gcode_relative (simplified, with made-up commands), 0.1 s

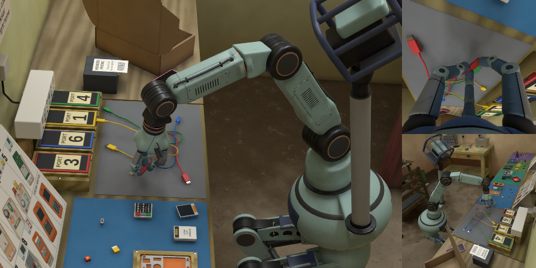R 534 161 53, 8 -12 -99, 97 -22 11, 15, tips 0 -8 146, 26 15 146, -7 5 146. Base. Camera 556 1529 1227, -9 -79 -61, -99 5 9

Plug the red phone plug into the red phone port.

G91 G1 X8.7 Y-0.5 Z0.3 A1.9 B-3.3 C-5.3 S0.4
M100 (middle) 1.1 -0.5 -0.5
